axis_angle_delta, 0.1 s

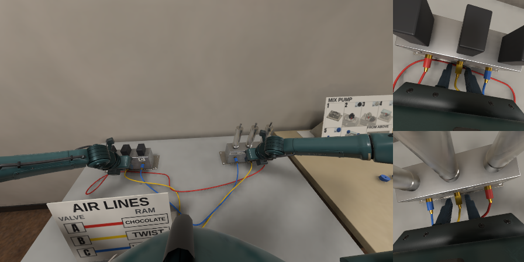R 506 -312 60, 46 -1 -89, 0 -100 1, 31. L 511 288 58, 44 0 -90, -1 -100 -1, 30. Base. Camera 114 -8 578, 77 -7 -63, -9 -100 0

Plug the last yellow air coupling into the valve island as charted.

right position: 0.0 0.0 0.1; gripper: 3.0
left position: 0.0 0.0 0.2; rotation: 0.27 0.55 -0.79 0.1
